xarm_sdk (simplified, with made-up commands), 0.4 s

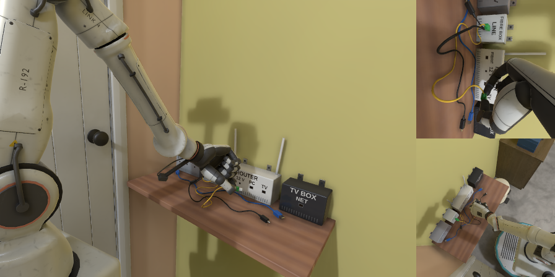R 563 -232 896, 19 -75 -64, 97 25 -1, 1, tips 24 51 154, 29 82 157, 9 64 88, -15 61 79, -32 60 72. Base. Camera -111 -432 1228, 88 41 -23, 44 -90 5
arm.set_servo_cartesian([562.7, -232.1, 896.0, -179.4, 50.5, 104.8])
arm.set_gripper_position(7)
arm.move_thumb(24.5, 50.6, 153.8)
arm.move_index(28.7, 82.4, 156.8)
arm.move_middle(9.4, 63.8, 88.3)
arm.move_ring(-14.8, 61.0, 79.1)
arm.move_little(-31.5, 59.8, 71.8)
base.move(0.0, 0.0, 0.0)

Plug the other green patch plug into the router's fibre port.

arm.set_servo_cartesian([576.8, -212.7, 900.0, -180.1, 50.1, 118.7])
arm.set_gripper_position(1)
arm.move_thumb(27.9, 71.4, 142.9)
arm.move_index(29.7, 61.9, 144.5)
arm.move_middle(9.4, 63.5, 88.7)
arm.move_ring(-15.1, 61.5, 78.9)
arm.move_little(-30.9, 59.7, 71.7)
base.move(0.1, 0.0, 0.0)
